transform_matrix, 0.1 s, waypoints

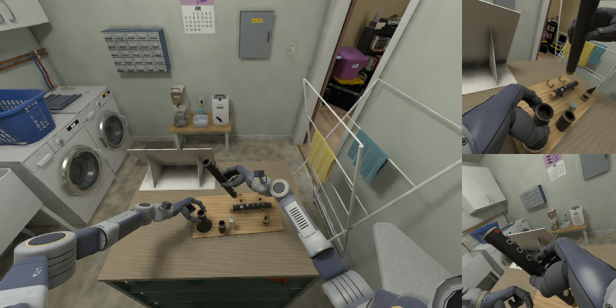R 595 -18 263, 6 89 -46, 99 -1 10, 22, tips 16 28 124, 21 65 126, 4 64 125, -13 63 121, -27 59 109. L 545 86 98, -27 -72 -64, -94 35 1, 30, tips 15 -21 124, 24 -65 125, 7 -68 125, -10 -43 56, -22 -42 51. Base. Head -5 42. Camera 119 -7 835, 74 -6 -67, -9 -100 0
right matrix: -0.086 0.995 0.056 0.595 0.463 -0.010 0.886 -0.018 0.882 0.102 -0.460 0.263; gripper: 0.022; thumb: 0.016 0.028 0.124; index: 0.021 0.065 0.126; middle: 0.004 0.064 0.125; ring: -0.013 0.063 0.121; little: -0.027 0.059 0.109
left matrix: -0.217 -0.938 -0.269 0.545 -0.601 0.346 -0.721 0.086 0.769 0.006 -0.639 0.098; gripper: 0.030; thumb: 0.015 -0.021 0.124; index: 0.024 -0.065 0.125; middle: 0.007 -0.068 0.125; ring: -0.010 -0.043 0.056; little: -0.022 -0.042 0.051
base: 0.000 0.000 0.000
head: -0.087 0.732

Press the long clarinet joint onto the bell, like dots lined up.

right matrix: -0.089 0.995 0.051 0.595 0.470 -0.003 0.883 -0.019 0.878 0.103 -0.467 0.263; gripper: 0.007; thumb: 0.018 0.077 0.095; index: 0.019 0.033 0.111; middle: 0.005 0.048 0.118; ring: -0.012 0.056 0.119; little: -0.026 0.057 0.108
left matrix: -0.305 -0.874 -0.379 0.540 -0.560 0.486 -0.671 0.085 0.770 0.007 -0.637 0.095; gripper: 0.016; thumb: 0.017 -0.044 0.118; index: 0.022 -0.055 0.123; middle: 0.006 -0.056 0.121; little: -0.021 -0.042 0.051
head: -0.077 0.735
